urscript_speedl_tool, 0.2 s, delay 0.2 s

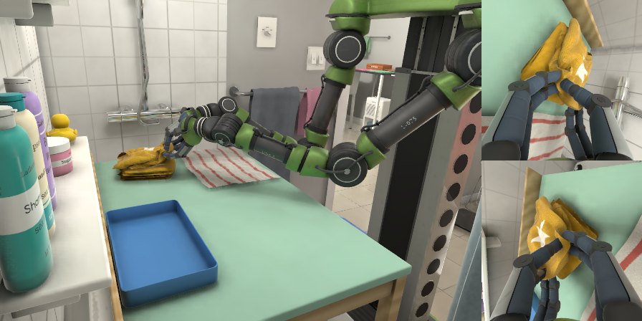R -241 349 1111, -71 68 -17, 47 64 61, 0, tips 0 -5 145, 12 9 147, -12 13 145. L -227 348 1031, -73 65 21, -49 -71 50, 0, tips 0 4 143, 12 -10 145, -12 -10 146. Base. Camera 1238, 1 34 94, 100 -3 0

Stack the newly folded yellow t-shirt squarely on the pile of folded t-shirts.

speedl(in_tool([0.000, 0.000, 0.000, 0.00, 0.00, 0.00]), a=5) # right
rq_move(255) # right
set_thumb([0.000, 0.000, 0.000]) # right
set_index([0.000, 0.000, 0.000]) # right
set_middle([0.000, 0.000, 0.000]) # right
speedl(in_tool([-0.001, -0.002, 0.001, 0.03, -0.03, -0.02]), a=5) # left
rq_move(255) # left
set_thumb([0.000, 0.000, 0.000]) # left
set_index([0.000, 0.000, 0.000]) # left
set_middle([0.000, 0.000, 0.000]) # left
set_base([0.000, 0.000, 0.00])
